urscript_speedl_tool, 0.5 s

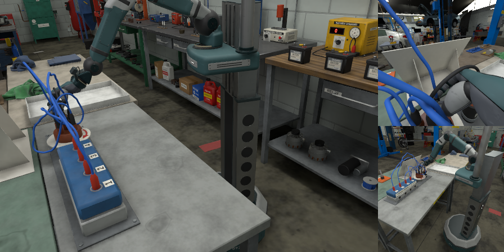R -547 425 1013, -18 73 -66, -95 5 32, 7, tips 15 30 125, 16 61 125, 6 44 69. Base. Camera 1414, -2 45 89, 100 5 0

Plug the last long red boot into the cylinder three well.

speedl(in_tool([-0.060, 0.006, -0.074, -0.16, 0.19, 0.07]), a=5)
rq_move(226)
set_thumb([-0.001, 0.000, 0.000])
set_index([0.000, -0.002, -0.001])
set_middle([0.001, 0.000, 0.003])
set_base([0.000, 0.000, 0.002])
